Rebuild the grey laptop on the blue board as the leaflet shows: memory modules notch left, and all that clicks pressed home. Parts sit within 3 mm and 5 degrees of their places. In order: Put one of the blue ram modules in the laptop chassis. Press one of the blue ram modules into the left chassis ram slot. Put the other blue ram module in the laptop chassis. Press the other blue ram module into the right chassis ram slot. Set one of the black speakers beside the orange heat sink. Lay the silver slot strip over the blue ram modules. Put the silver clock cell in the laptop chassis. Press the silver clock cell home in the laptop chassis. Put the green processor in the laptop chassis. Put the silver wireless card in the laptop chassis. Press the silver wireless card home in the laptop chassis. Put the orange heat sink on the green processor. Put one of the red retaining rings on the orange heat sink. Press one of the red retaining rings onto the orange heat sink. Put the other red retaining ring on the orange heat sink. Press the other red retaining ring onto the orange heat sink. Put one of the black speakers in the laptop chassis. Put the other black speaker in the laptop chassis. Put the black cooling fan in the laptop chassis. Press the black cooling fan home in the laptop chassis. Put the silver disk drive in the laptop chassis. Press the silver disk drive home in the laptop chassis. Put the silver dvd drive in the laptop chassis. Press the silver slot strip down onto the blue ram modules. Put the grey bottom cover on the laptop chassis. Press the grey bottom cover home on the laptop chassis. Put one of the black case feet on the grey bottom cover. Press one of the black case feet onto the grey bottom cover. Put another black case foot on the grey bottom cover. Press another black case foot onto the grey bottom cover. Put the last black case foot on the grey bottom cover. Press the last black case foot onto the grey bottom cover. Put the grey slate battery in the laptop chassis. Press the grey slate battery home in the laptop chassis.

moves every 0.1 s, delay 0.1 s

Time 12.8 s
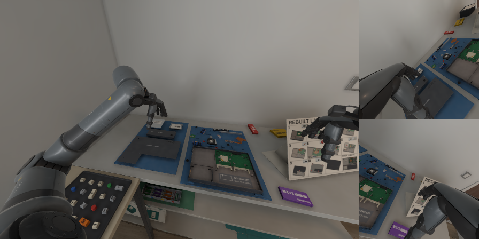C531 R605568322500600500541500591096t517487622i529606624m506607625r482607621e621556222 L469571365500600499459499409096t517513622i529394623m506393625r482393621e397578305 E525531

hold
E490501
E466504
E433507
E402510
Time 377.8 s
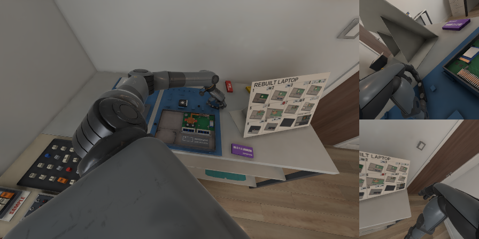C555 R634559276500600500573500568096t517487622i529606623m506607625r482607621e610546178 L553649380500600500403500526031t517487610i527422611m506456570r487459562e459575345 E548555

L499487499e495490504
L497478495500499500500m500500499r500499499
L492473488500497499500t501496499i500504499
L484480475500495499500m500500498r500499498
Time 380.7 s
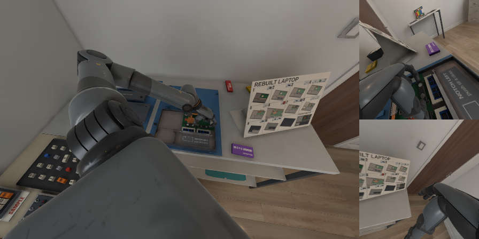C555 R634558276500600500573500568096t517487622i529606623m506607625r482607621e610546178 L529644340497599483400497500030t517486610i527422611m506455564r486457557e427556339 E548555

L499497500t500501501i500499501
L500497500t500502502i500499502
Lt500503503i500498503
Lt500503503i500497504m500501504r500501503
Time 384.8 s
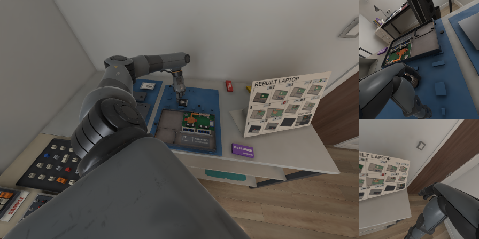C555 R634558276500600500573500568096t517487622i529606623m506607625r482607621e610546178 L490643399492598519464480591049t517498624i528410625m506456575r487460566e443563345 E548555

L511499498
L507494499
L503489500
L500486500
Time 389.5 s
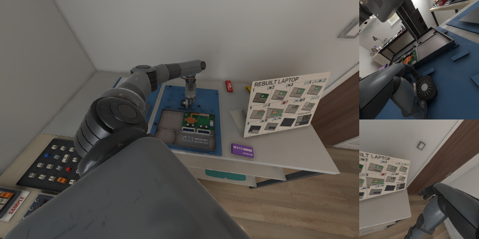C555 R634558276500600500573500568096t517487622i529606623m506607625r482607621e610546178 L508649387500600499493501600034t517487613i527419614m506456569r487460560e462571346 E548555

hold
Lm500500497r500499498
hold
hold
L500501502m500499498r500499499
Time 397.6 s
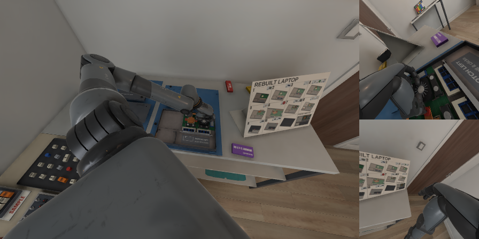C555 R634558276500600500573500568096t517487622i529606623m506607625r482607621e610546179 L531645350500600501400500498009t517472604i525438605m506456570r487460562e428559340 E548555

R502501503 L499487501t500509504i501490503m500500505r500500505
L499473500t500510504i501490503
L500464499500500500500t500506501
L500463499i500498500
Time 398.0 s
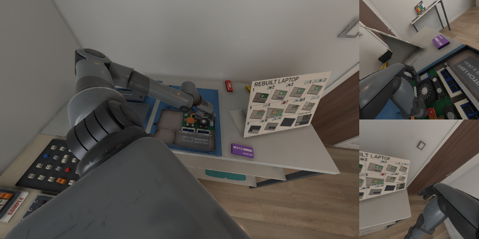C555 R634558276499600500573500568096t517487622i529606623m506607625r482607621e610546177 L530639349500600500400500498020t517479608i526428609m506456574r487460566e425553338 E547555

L499465500t500500499
R500501501 L499468501
L500476500
R500500500 L500484499
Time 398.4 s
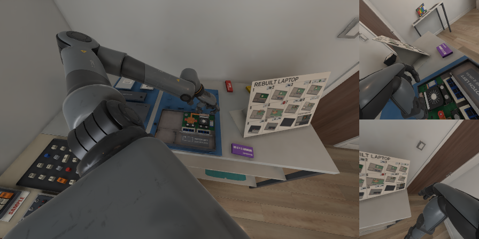C555 R634558276500600500573500568096t517487622i529606623m506607625r482607621e610546178 L530624350500600500400500498023t517481608i526426609m506456575r487460566e424542337 E548555

L501491500
hold
hold
hold
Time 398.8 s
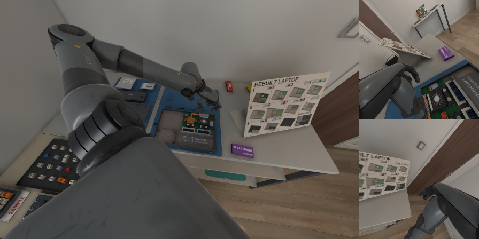C555 R634558276500600500573500568096t517487622i529606623m506607625r482607621e610546178 L530619350499600500400499498023t517481608i526426609m506456575r487460566e424539336 E548555

hold
hold
R500495499e500495499 L499495500e500493500
R500488500e500488499 L499488500e500486500
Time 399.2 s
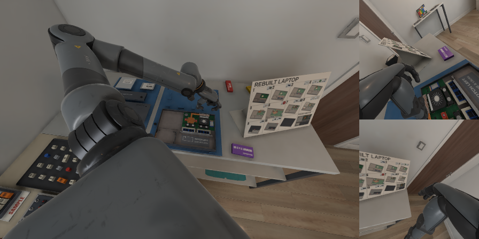C555 R634558276500600500573500568096t517487622i529606623m506607625r482607621e610546178 L530619350499600500400499498023t517481608i526426609m506456575r487460566e424539336 E548555

R499485500e500484500 L500485500e500484500
R499489500e500488500 L500488499e501488500
R500494500
hold
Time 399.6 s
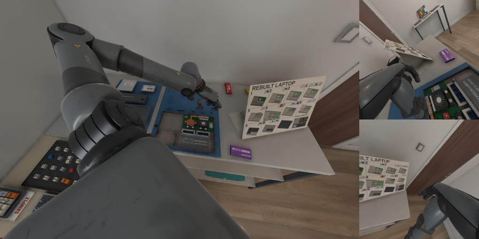C555 R634558276500600500573500568096t517487622i529606623m506607625r482607621e610546178 L530619350499600500400499498023t517481608i526426609m506456575r487460566e424539336 E548555

hold
hold
hold
B499500501
B494500507
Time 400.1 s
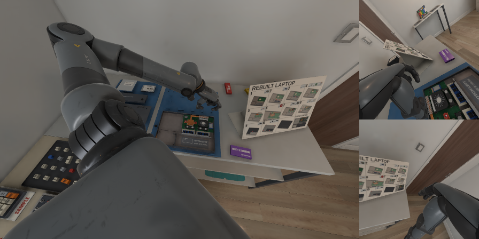C555 R634558276500600500573500568096t517487622i529606623m506607625r482607621e610546178 L530619349499600500400499498023t517481608i526426609m506456575r487460566e424538336 E548555

B484500519
R498499499 L498499499 B473499534
L495498499 B463498547
R493496499 L494498499 B454497556
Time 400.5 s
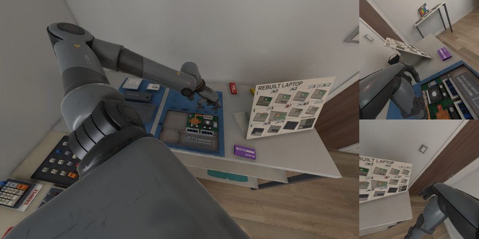C555 R634559276499600500573501568096t517487622i529606623m506607625r482607621e608546177 L529619349499600500400499498023t517481608i526426609m506456575r487460566e422538335 E547555

B447497562
B442496568
L500499498 B438496573
R500500498 L499499498500499500500 B436495575
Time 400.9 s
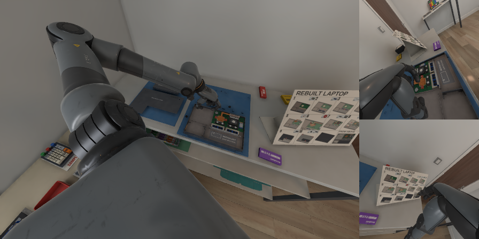C555 R634558276500600500573500568096t517487622i529606623m506607625r482607621e610546178 L530619350499600500400499498023t517481608i526426609m506456575r487460566e424538335 E548555

B436495574
B438495571
B442496565
B448497558
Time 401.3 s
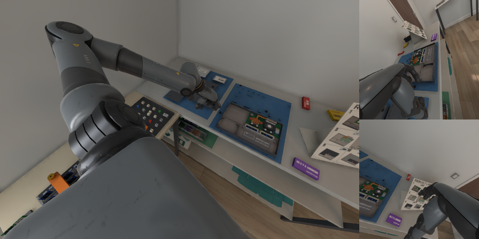C555 R634558276500600500573500568096t517487622i529606623m506607625r482607621e611546178 L530619350500600500400500497023t517481608i526426609m506456575r487460566e424538335 E548555

L504500500 B455497550
B464498541
R503502501 B474498530
R503502501 B484499517
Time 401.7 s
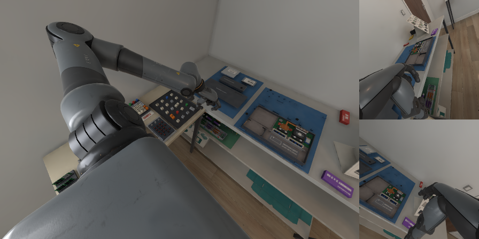C555 R634558277500600500573500568096t517487622i529606623m506607625r482607621e611546179 L530619350500600500400500497023t517481608i526426609m506456575r487460566e424538337 E548555

R504502500 L504501500
L504501500 B505499500
B516499501
B526499505
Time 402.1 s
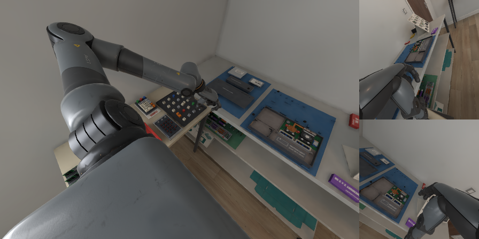C555 R634558276500600500573500568096t517487622i529606623m506607625r482607621e611546178 L530619350500600500400500497023t517481608i526426609m506456575r487460566e425538337 E548555

L502502503500501500500 B534500508
B542500509
B550500508
B556500506
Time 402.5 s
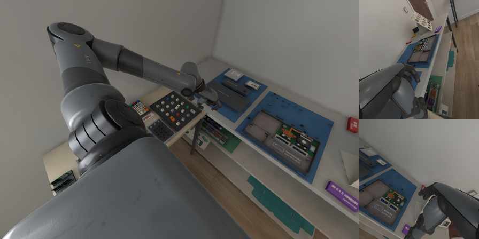C555 R634558276500600500573500568096t517487622i529606623m506607625r482607621e610546178 L530619350500600500400500498023t517481608i526426609m506456575r487460566e424538336 E548555

B560501506
B564501506
B566501505
B566501503
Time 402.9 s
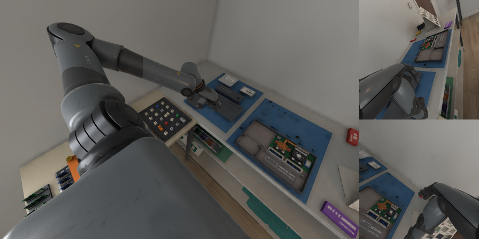C555 R634558276500600500573500568096t517487622i529606623m506607625r482607621e610546178 L530619350500600500400500498023t517481608i526426609m506456575r487460566e424538336 E548555

B565501503
B562501503
B558501502
B553501501
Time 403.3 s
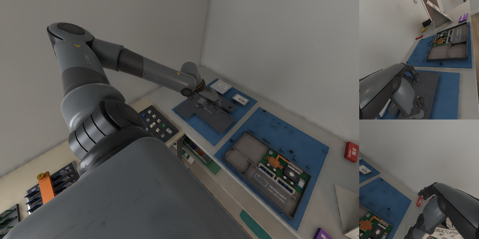C555 R634558276499600500573500568096t517487622i529606623m506607625r482607621e609546177 L530619350499600500400499498023t517481608i526426609m506456575r487460566e424538336 E547555

B546500500
B538500500
B530500500
B521500500
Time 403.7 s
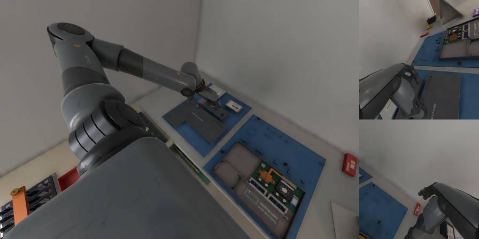C555 R634558276499600500573501568096t517487622i529606623m506607625r482607621e609546177 L530619349499600500400499498023t517481608i526426609m506456575r487460566e423538335 E547555

B511500500
hold
hold
L498499498
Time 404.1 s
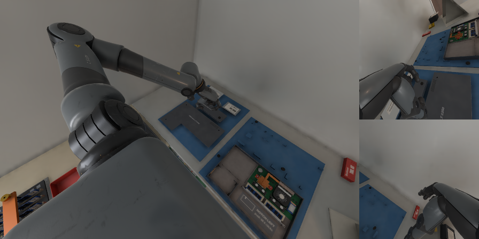C555 R634558276499600500573501568096t517487622i529606623m506607625r482607621e609546177 L530619349499600500400499498023t517481608i526426609m506456575r487460566e423538336 E547555

hold
hold
hold
hold
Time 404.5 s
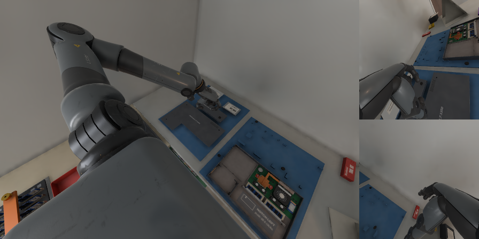C555 R634558276500600500573500568096t517487622i529606623m506607625r482607621e610546178 L530619350500600500400500498023t517481608i526426609m506456575r487460566e424538336 E548555

hold
E498500
E481501
E452503
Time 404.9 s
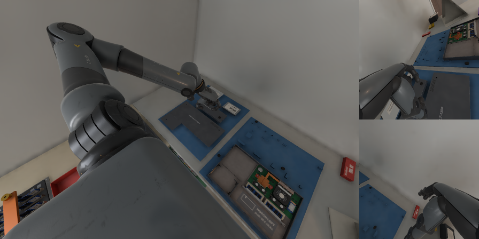C555 R634558276500600500573500568096t517487622i529606623m506607625r482607621e610546178 L530619350500600500400500498023t517481608i526426609m506456575r487460566e424538336 E547555

E420505
E400507
E400507
E421505
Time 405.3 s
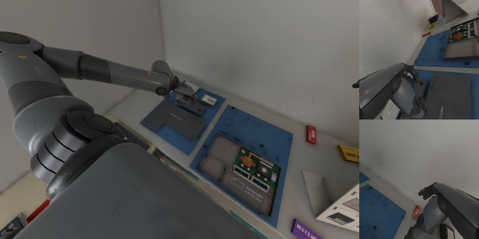C556 R615558313500600500551500586096t517487622i529606623m506607625r482607621e620545212 L495619355500600500405500470023t517481608i526426609m506456575r487460566e397538312 E531556

hold
hold
hold
hold
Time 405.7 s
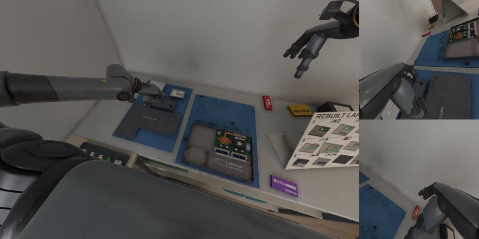C557 R589557342500600500527500596096t517487622i529606623m506607625r482607621e620545246 L462618350500600500416500446023t517481608i526426609m506456575r487460566e379538283 E516557

hold
hold
hold
L504503508500497500500t500505500i500496500
L509506517500493500500t500510507i501490508
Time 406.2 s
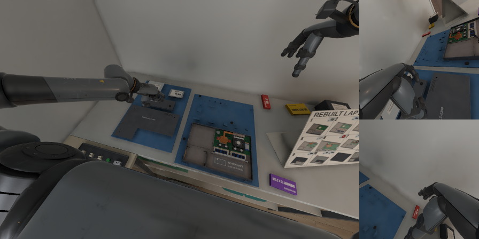C557 R588557343500600500526500597096t517487622i529606623m506607625r482607621e620545247 L461619351499600500417500445023t517481608i526426609m506456575r487460566e379538283 E515557

L516510528500488500500t500514513i501485515
L521513538500485500500t500517514i501483514
L524515544501483500500t500517509i501487508
L525515547501481500500t500512504i501490502
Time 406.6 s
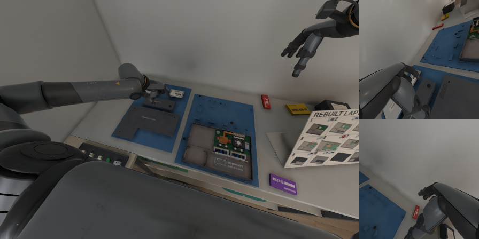C557 R588557343500600500526500597096t517487622i529606623m506607625r482607621e620545247 L469624364500600499429499430049t517498621i528408624m506456575r487460566e382552291 E515557

L526515547501480499500
L526515546501481499500t500503500i500497500
L525516546501481500500t500501500e543528527
L525516546501481500500e547523526
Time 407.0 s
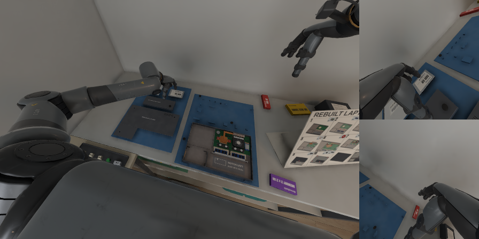C557 R588557343500600500526500597096t517487622i529606623m506607625r482607621e620545247 L480631385501600499452499412063t517507624i528400625m506456575r487460566e397571304 E515557

L523518542502483500500e546519521
L518520533502486500500
L510519520501492500500
L504516508501497500500
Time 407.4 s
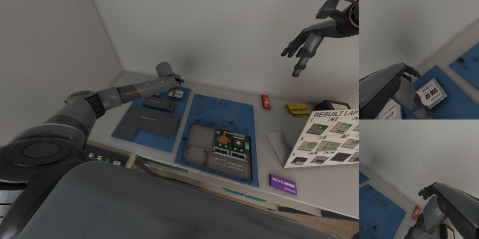C557 R588557343500600500526500597096t517487622i529606623m506607625r482607621e620545247 L489639401500600499473500404063t517507624i528400625m506456575r487460566e416579313 E515557

L500510502
hold
hold
hold
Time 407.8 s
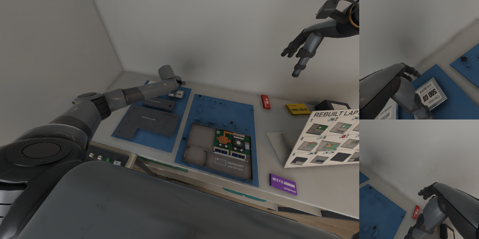C557 R588557343500600500526500597096t517487622i529606623m506607625r482607621e620545247 L489643402500600500475500403063t517507624i528400625m506456575r487460566e420581314 E515557

hold
Li500499500m500500504r500500501
Lt500502500i500497500m500498521r500501514
Lt500504499i500495499m500478542r500492537
Lt500505499i500495499m500445545r497456553
Lm500446529r495439542
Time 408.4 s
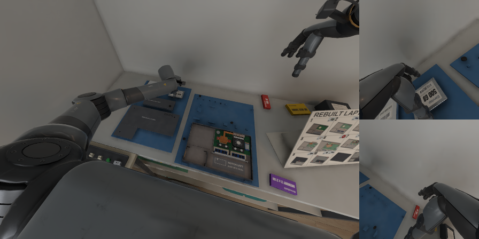C557 R588557343500600500526500597096t517487622i529606623m506607625r482607621e620545247 L489643402500600500475500403068t517509623i529396624m506454596r487461581e420581314 E515557

Lm500461509r496447519
Lm500480500r497468500
Lr499486497
hold
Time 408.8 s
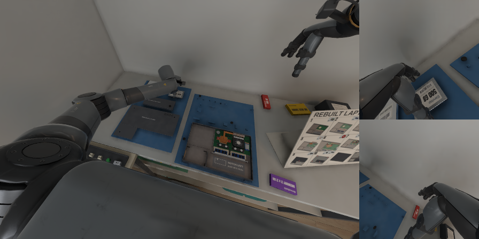C557 R588557343500600500526500597096t517487622i529606623m506607625r482607621e620545247 L489643402500600500475500403096t517512622i529394623m506399625r483401623e420581314 E515557

L500502499t500496501i499508501m500504499r500503499
L501507498m500504499
L501511498499500501500t500493502m500504500r500505500
L501511498r500504500
